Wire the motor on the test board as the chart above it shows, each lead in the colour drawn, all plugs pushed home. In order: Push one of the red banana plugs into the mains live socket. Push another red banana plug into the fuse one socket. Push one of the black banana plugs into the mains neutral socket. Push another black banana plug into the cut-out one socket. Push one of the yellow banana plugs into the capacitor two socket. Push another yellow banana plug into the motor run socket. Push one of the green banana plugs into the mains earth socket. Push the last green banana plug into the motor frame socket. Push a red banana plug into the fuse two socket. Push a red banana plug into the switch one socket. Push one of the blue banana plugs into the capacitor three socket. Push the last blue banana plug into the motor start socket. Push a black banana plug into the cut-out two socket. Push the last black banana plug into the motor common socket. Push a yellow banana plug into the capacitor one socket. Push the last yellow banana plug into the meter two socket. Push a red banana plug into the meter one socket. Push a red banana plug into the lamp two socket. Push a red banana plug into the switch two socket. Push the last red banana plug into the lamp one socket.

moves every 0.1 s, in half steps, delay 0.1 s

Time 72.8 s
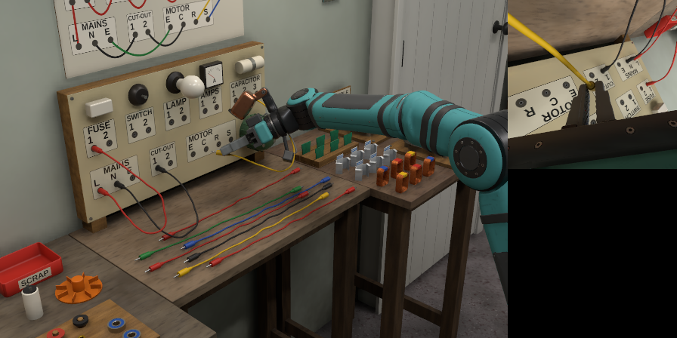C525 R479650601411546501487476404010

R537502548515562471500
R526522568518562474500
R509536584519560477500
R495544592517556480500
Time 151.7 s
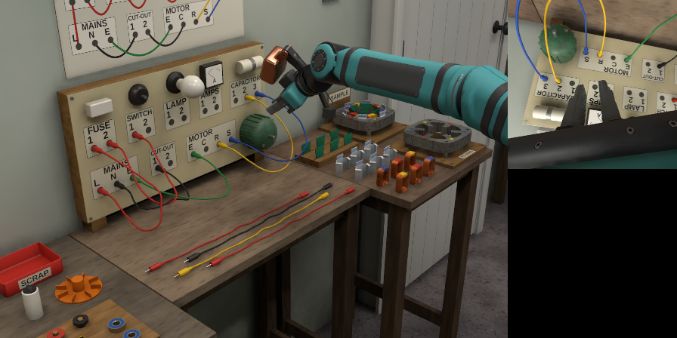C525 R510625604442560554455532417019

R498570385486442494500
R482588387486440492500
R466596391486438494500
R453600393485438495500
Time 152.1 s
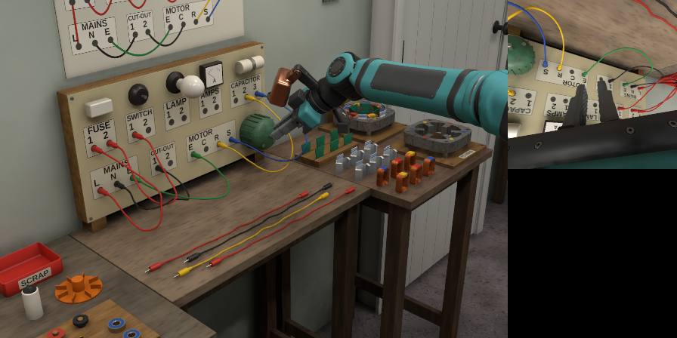C525 R510636585430566529486527405016

R444600395484438498500
R432592394484440498500
R425584393482440500500
R413574394480440501500
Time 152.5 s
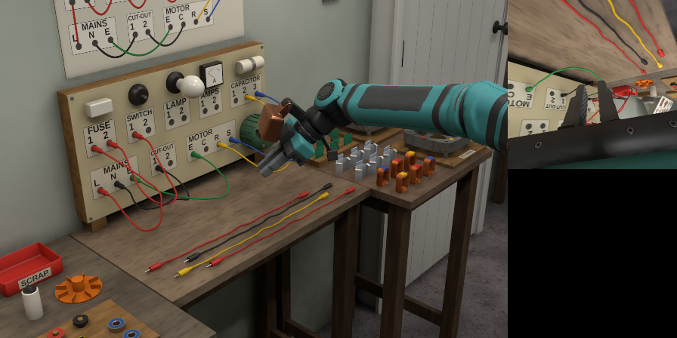C525 R500652568427568498521519404016

R408568395479440503500
R401560395478440503500
R399554397478444501500
R404544405478450499500
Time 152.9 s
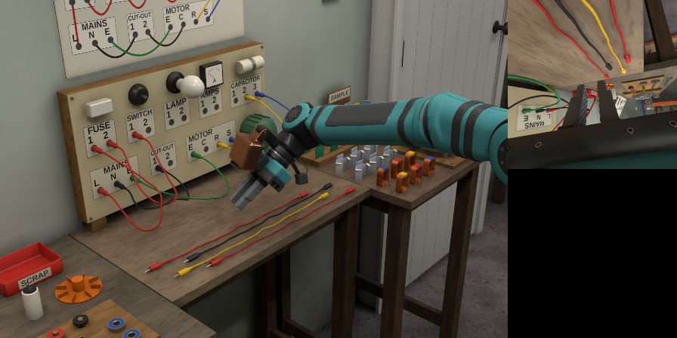C525 R484664550432565465552509415016

R416536420481460499500
R443524443486472499500
R467514465492484501500
R485504483
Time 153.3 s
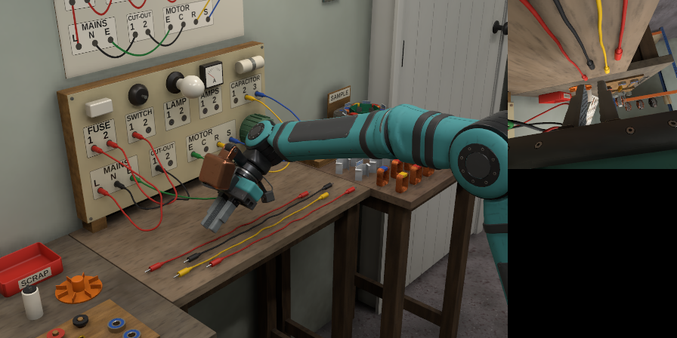C525 R471670538443561445570501428016

hold
R500498497500498500500
hold
hold
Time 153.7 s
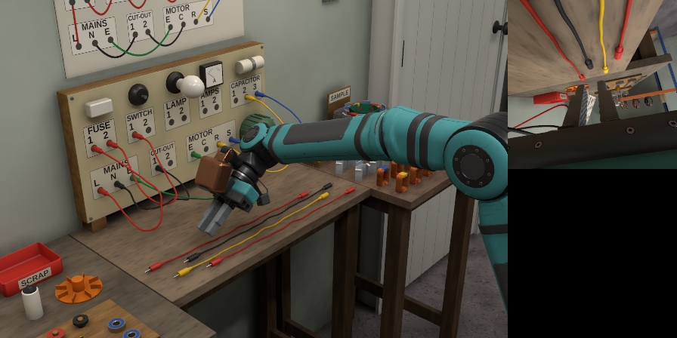C525 R470670537444560443571500430016

R494506491501502501500
R486514483503504503500
R475528471503506503500
R470536465503504503500
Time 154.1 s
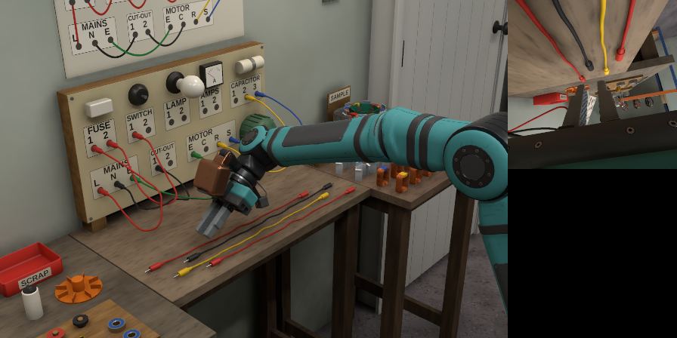C525 R469672535443560444571501429016

R474544469500500500500
R481544479499496496500
R493536490
R499522496
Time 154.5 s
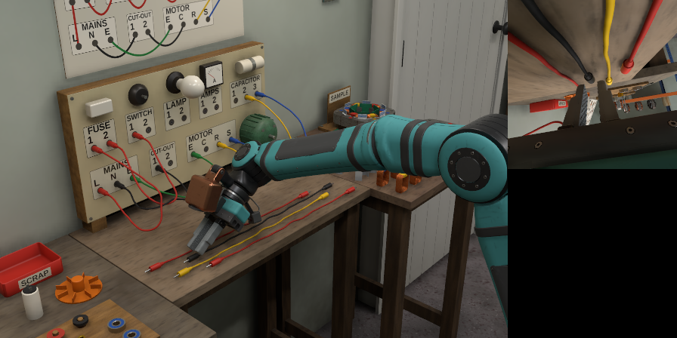C525 R464679531443560444571501429016

R501510496
hold
hold
R501498499500498500484
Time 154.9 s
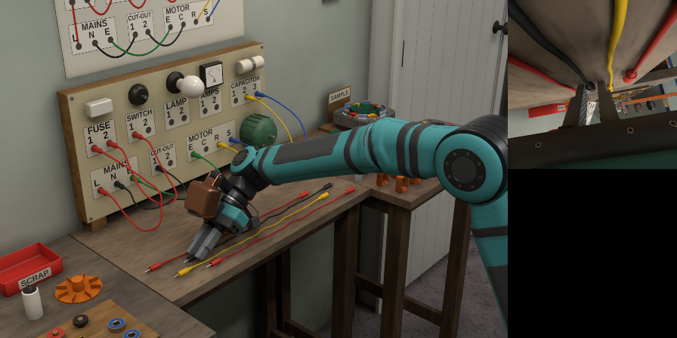C525 R464682531444560444571500430016

hold
hold
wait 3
R503488497500504500500
R506472497500508500500
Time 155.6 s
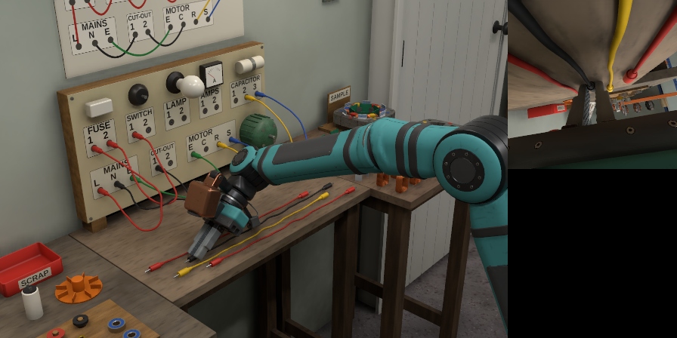C525 R464682531444560443572500430010

R516438499499520499500
R524408504497534497500
R534392516493550496500
R542392531490560494500
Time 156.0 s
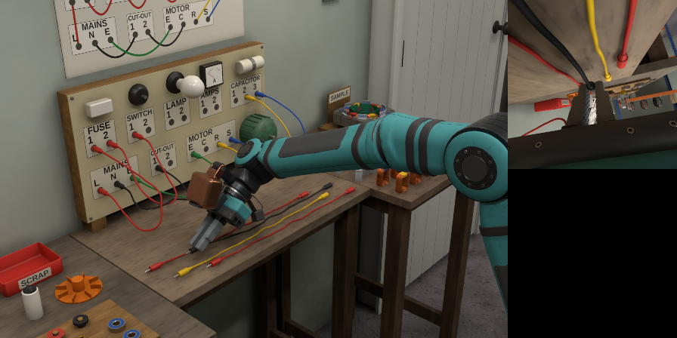C525 R466674531440560448565499424010

R543406546485566494500
R543420558485568494500
R536430570483570494500
R531436581482570496500
